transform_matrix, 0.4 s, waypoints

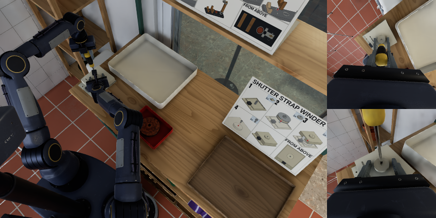R 544 404 51, 55 67 -50, 78 -63 0, 60. L 546 406 219, 0 0 -100, 68 -73 0, 28. Base. Camera 72 -339 1157, 40 25 -88, 53 -85 0
right matrix: 0.312 0.778 0.545 0.544 0.389 -0.628 0.674 0.404 0.867 0.002 -0.499 0.051; gripper: 0.060
left matrix: 0.734 0.679 0.001 0.546 0.679 -0.734 0.003 0.406 0.003 -0.001 -1.000 0.219; gripper: 0.028
base: 0.000 0.000 0.000

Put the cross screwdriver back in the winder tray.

right matrix: 0.309 0.782 0.541 0.542 0.391 -0.623 0.677 0.402 0.867 0.003 -0.498 0.056
left matrix: 0.739 0.673 0.000 0.546 0.673 -0.739 0.000 0.406 0.000 0.000 -1.000 0.216; gripper: 0.000
